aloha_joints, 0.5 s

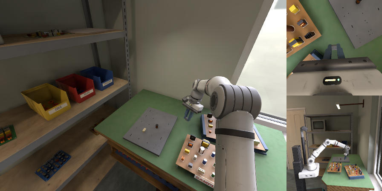R joints -5 40 76 9 72 42, 660 82 108, -15 13 -98, 65 76 0, 17. Torso joints 406. Base. Camera 10 176 659, 80 25 -54, 30 -96 0
[-0.081, 0.703, 1.327, 0.154, 1.260, 0.730, 0.15, 0.406, 0.000, 0.000, 0.000]

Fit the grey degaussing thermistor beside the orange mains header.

[0.116, 0.690, 1.365, -0.001, 1.294, 0.031, 0.00, 0.406, 0.000, 0.000, 0.000]
